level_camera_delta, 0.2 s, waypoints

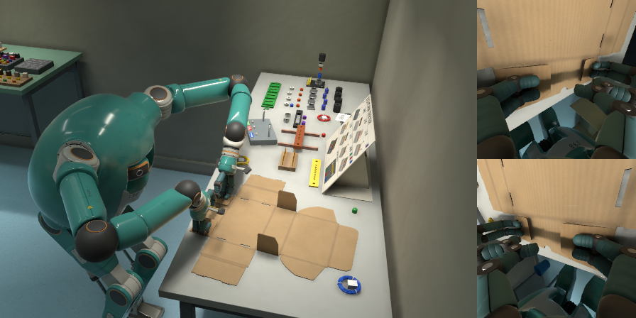R -63 913 1105, 22 80 56, -26 60 -75, 47, tips 0 -34 130, 12 30 130, -12 30 130. L -32 913 1191, -19 81 -56, -28 -59 -76, 47, tips 0 33 129, 12 -31 130, -12 -31 130. Base. Camera 943, 2 53 85, 100 -3 0

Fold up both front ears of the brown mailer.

R498476490495500503505t500501501i500503501m500508502 L506475509505500498503t500499500i500498501m500495501 B500500500
